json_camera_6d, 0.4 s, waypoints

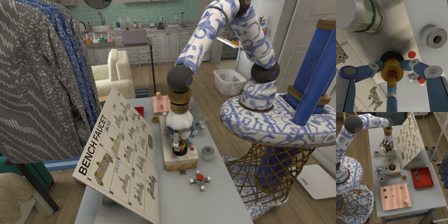R 44 113 613, 4 83 56, 68 38 -63, 34, tips 0 -25 146, 22 12 146, -21 12 146. Base. Camera 536, -4 -83 -56
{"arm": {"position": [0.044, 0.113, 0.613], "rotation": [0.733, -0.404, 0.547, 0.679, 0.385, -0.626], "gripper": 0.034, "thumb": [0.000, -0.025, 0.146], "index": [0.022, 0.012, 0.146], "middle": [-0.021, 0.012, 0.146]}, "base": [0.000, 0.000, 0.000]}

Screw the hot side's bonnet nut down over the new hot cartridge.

{"arm": {"position": [0.044, 0.113, 0.614], "rotation": [0.990, 0.033, -0.136, -0.131, 0.560, -0.818], "gripper": 0.019, "thumb": [0.000, -0.012, 0.142], "index": [0.007, 0.004, 0.139], "middle": [-0.005, 0.004, 0.139]}, "base": [0.000, 0.000, 0.000]}
